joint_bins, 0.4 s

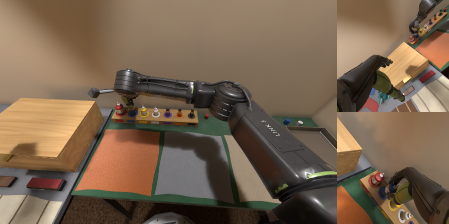R joints 85 2 -85 77 45 -76 67, 576 99 86, 9 0 -100, 98 17 9, 22, tips 15 27 124, 24 63 125, 6 65 125, -10 43 56, -22 42 51. L joints 107 93 -58 105 106 -101 -2, 319 451 312, -1 0 -100, -94 34 1, 96, tips 15 12 123, 21 -106 124, 4 -106 125, -13 -107 122, -28 -104 102. Torso joints 323. Base. Head -8 45. Camera 102 -8 494, 70 -10 -71, -14 -99 0

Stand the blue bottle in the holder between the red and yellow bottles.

127 128 128 127 130 128 127 21 128 128 128 128 128 128 128 128 128 128 128 128 128 128 128 128 128 128 128 128 128 128 255 128 128 128 128 128 128 128 128 128 128 128 128 128 128 128 128 128 128 128 128 128
